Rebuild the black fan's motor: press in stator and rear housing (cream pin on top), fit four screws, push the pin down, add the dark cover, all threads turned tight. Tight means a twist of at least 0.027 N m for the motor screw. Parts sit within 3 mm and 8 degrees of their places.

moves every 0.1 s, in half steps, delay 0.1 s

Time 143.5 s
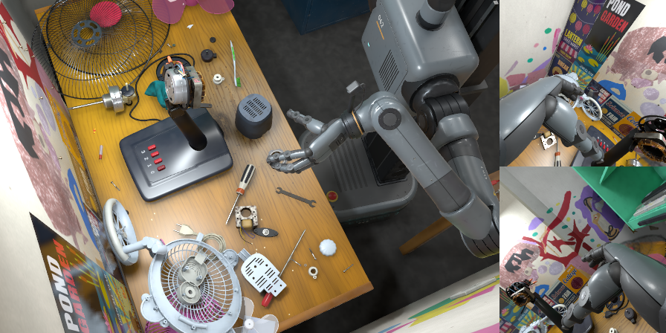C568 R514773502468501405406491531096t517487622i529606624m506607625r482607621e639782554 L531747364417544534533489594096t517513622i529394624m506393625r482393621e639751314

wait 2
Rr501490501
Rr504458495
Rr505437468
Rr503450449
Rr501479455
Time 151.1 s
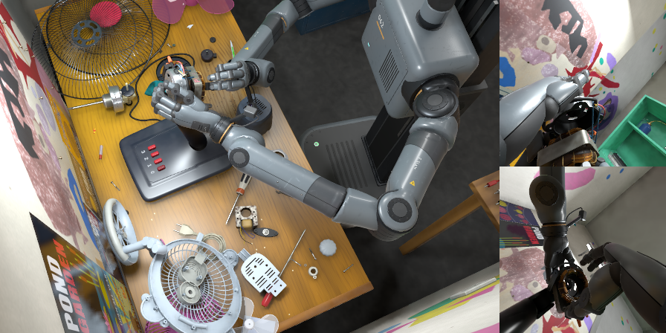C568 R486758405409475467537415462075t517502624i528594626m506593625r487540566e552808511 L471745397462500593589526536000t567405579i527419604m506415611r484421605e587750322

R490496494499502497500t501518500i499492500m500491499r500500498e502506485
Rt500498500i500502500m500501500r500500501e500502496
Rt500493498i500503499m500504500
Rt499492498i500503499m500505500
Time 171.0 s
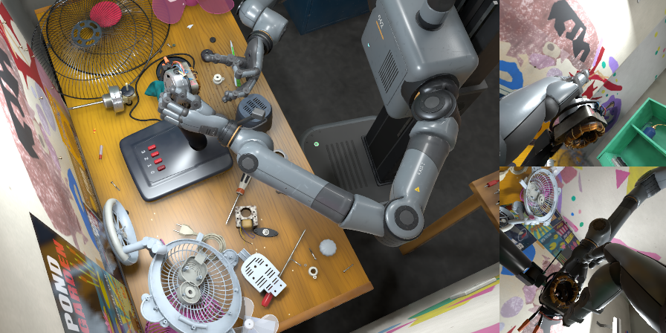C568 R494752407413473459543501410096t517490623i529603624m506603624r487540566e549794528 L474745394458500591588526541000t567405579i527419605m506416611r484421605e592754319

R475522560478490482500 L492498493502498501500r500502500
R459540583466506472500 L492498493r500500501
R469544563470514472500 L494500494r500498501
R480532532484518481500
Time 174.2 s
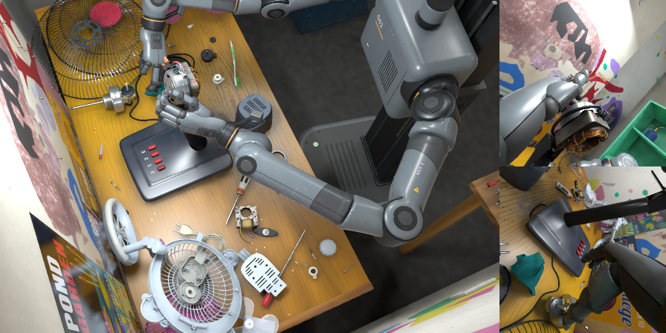C568 R440805443454588490532506405096t517490623i529603624m506603624r487540566e530783492 L473744392457499590587526542000t567405579i527419605m506416611r484421606e590755318

L522500506 B512500500
L526498507 B513500500
L529502506 B514500500
L531502507 B515500500
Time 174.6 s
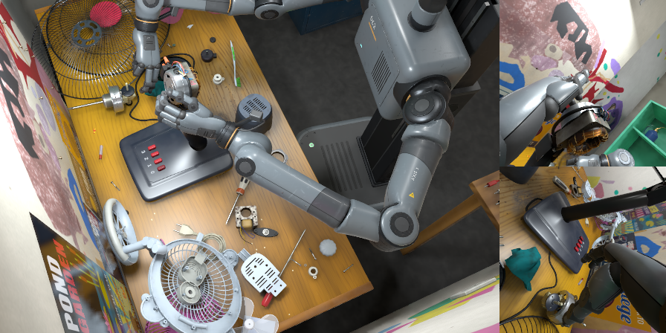C568 R435805442455589490532506405096t517490623i529603624m506603624r487540566e524783491 L473744392457499590587526542000t567405579i527419605m506416611r484421606e589758316

L530500509 B516500500
L528500508 B516500500
L526500507 B515500501
L526500507 B514500501
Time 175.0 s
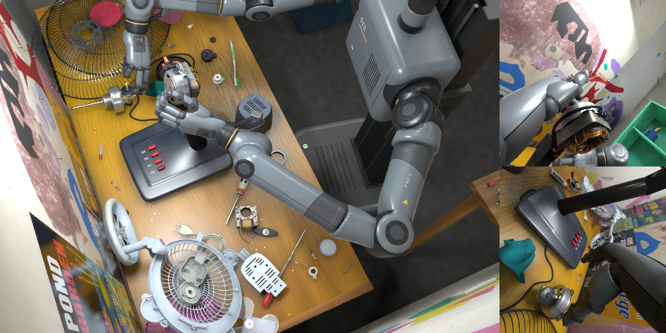C568 R428805441455589490532506405096t517490623i529603624m506603624r487540566e518783489 L472744392457499590587526542000t567405579i527419605m506416611r484421606e587762313

L526500507 B512500500
L523500505 B510500500
L517500503 B508500500
L514498504500500500500 B507500500
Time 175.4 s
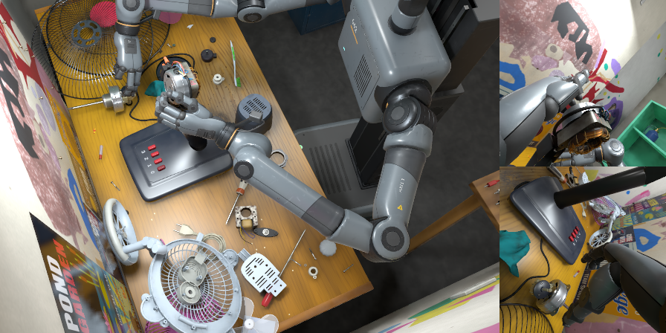C568 R424805439455589490532506406096t517490623i529603624m506603624r487540566e513783488 L473744392457499590587526542000t567405579i527419605m506416611r484421606e586764311

L508500502
hold
hold
hold
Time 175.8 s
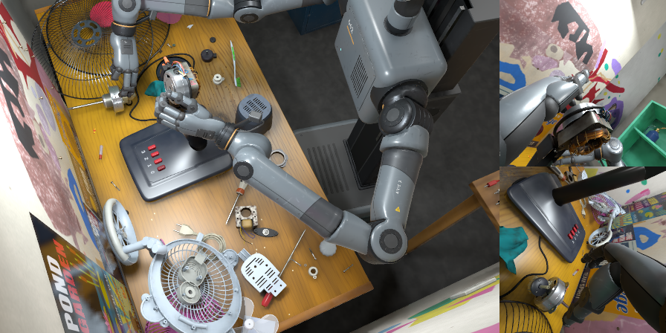C568 R422805439455589490532506406096t517490623i529603624m506603624r487540566e512783488 L472744392457499590587526542000t567405579i527419605m506416611r484421606e585765311

hold
hold
hold
R500504500 L502498501
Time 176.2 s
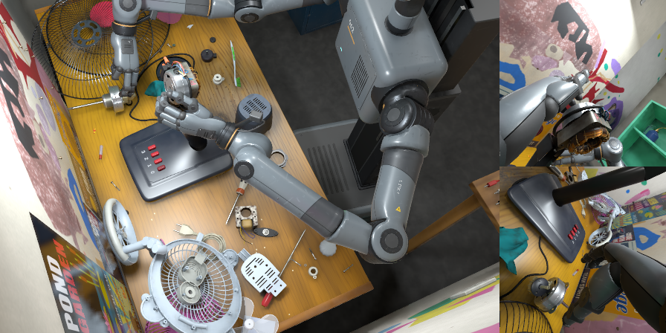C568 R422805439455589490532506406096t517490623i529603624m506603624r487540566e512783488 L472744392457499590587526542000t567405579i527419605m506416611r484421606e585765311

R500514500e500514500 Le498500499
R500524500e500528500 L500498500e497502498
R500530500e500534500 Le497504498
R500532500e500534500 Le498504499
